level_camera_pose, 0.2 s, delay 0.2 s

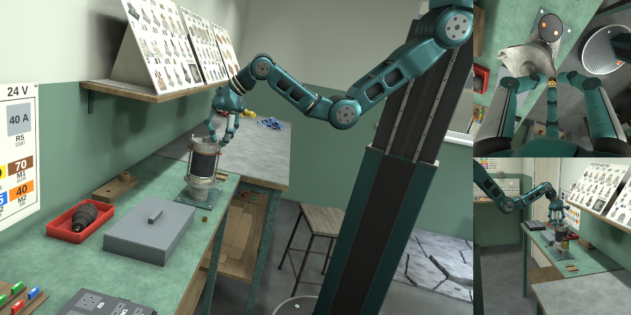R -2 247 916, -3 100 1, 98 3 -18, 23, tips 0 -20 152, 17 10 153, -17 10 153. Base. Camera 462, 6 31 95, 98 -18 0
R500562479497600501598503482023t500500500i500500500m500500500 B500500500

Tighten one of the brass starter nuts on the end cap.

R500562479497600501598503482011t500506500i494496500m506496500
